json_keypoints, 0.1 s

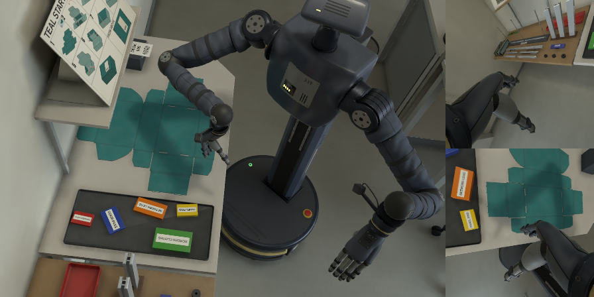R 369 -93 167, 0 54 -84, 0 -84 -54, 96, tips 15 -12 123, 21 106 124, 4 106 125, -13 107 122, -28 104 102. L 425 441 345, 0 0 -100, -100 0 0, 96, tips 15 12 123, 21 -106 124, 4 -106 125, -13 -107 122, -28 -104 102. Base. Camera 1063 412 1531, -45 -32 -83, -69 72 10
{"right": {"points": [369.4, -158.4, 267.5, 369.1, -44.5, 198.2, 368.8, -141.9, 135.2], "thumb": [15.0, -12.1, 123.1], "index": [21.1, 105.7, 124.2], "middle": [4.0, 106.4, 125.3], "ring": [-12.5, 106.8, 121.6], "little": [-28.1, 104.4, 102.2]}, "left": {"points": [425.0, 440.9, 464.9, 366.8, 440.7, 345.0, 482.8, 440.7, 344.8], "thumb": [15.0, 12.0, 123.1], "index": [21.1, -105.6, 124.2], "middle": [4.0, -106.2, 125.3], "ring": [-12.6, -106.9, 121.5], "little": [-28.2, -104.4, 102.2]}, "base": [0.0, 0.0, 0.000]}

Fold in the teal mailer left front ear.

{"right": {"points": [367.8, -159.4, 268.2, 367.7, -45.5, 199.0, 367.5, -142.9, 136.0], "thumb": [14.9, -12.0, 123.1], "index": [21.1, 105.6, 124.3], "middle": [3.9, 106.3, 125.3], "ring": [-12.6, 106.7, 121.6], "little": [-28.2, 104.3, 102.2]}, "left": {"points": [423.5, 440.3, 465.8, 365.5, 440.3, 345.8, 481.5, 440.3, 345.8]}, "base": [-0.1, 0.0, -0.092]}
